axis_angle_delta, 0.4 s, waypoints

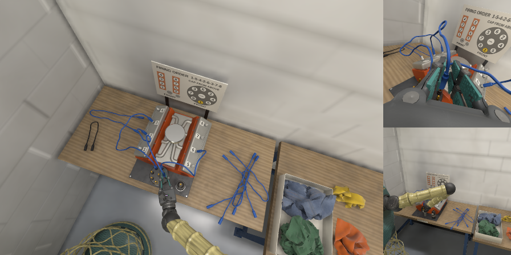R 624 -320 293, 89 39 -23, 40 -92 -1, 15. Base. Camera 474 -432 1303, 40 2 -91, 19 -98 6

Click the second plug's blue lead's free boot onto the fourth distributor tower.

position: 3.1 0.7 -3.5; rotation: -0.25 -0.77 -0.58 1.1; gripper: 0.0
base: 0.0 0.0 0.0
